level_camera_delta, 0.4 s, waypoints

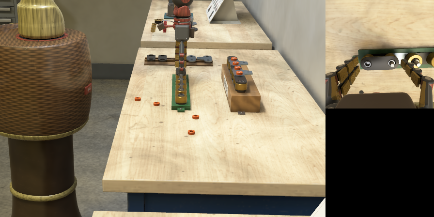R 78 568 2027, 0 100 0, -1 0 -100, 110. Base. Camera 623, 0 34 94, 100 -1 0

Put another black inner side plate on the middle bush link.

R500489500500500500503 B500500500
